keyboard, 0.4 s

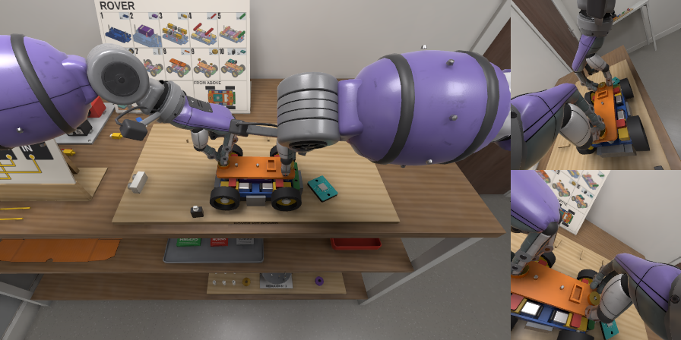R 64 355 320, 0 100 0, 21 0 98, 30, tips 15 24 124, 24 69 126, 6 69 126, -10 40 66. L -65 344 320, 8 100 -1, -94 7 -35, 0, tips 11 -41 120, 23 -46 124, 2 -48 126, -10 -42 59. Base. Head 0 50. Camera 1255, 0 77 64, 100 0 0

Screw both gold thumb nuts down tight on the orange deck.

R> d1 r9 q1 x1 L> a1 r9 s1 e1 index 1 0 -1 ring 0 0 -1
